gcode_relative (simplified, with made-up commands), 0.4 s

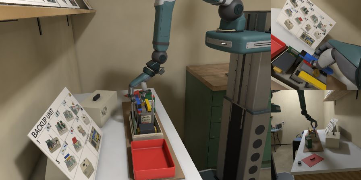R 565 59 171, 4 16 -99, 99 -13 2, 10, tips 15 33 123, 20 58 125, 4 59 125. Camera 785 1007 587, -20 -92 -35, -97 23 -5

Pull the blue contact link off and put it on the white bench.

G91 G1 X13.3 Y12.0 Z58.5 A-0.2 B0.0 C1.3 S0.0
M100 (thumb) -1.0 -5.3 2.1
M100 (index) -0.3 3.7 1.9
M100 (middle) -0.2 2.1 1.0
